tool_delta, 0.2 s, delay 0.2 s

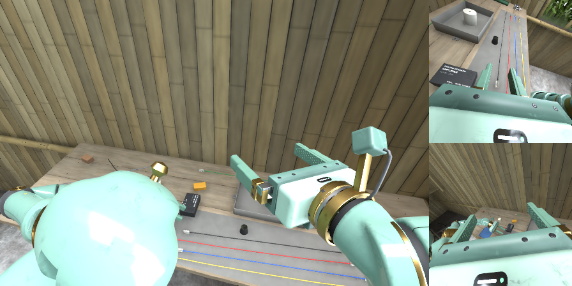R 87 254 287, -37 20 91, 93 10 36, 110. L -128 719 520, 88 45 -17, -16 -5 -99, 36. Camera 823, -1 62 79, 100 1 0

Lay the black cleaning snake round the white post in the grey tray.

R500500500 L457512550510484498500
